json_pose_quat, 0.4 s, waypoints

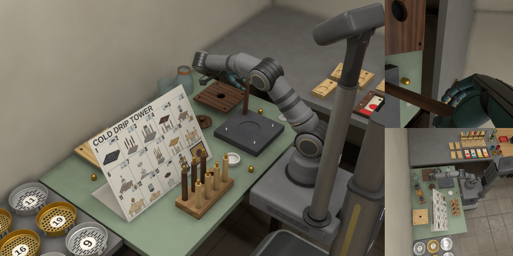R 428 -157 166, -76 -13 -64, 17 -99 0, 26, tips 14 21 104, 20 58 105, 4 61 105. Base. Camera -386 1196 1237, 48 -61 -63, -79 -62 -1
{"arm": {"position": [0.428, -0.157, 0.166], "rotation": [0.036, 0.903, 0.078, -0.421], "gripper": 0.026, "thumb": [0.014, 0.021, 0.104], "index": [0.020, 0.058, 0.105], "middle": [0.004, 0.061, 0.105]}, "base": [0.000, 0.000, 0.000]}

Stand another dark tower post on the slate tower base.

{"arm": {"position": [0.428, -0.157, 0.168], "rotation": [0.039, 0.902, 0.079, -0.423], "thumb": [0.013, 0.019, 0.104], "index": [0.020, 0.059, 0.105], "middle": [0.005, 0.058, 0.105]}}
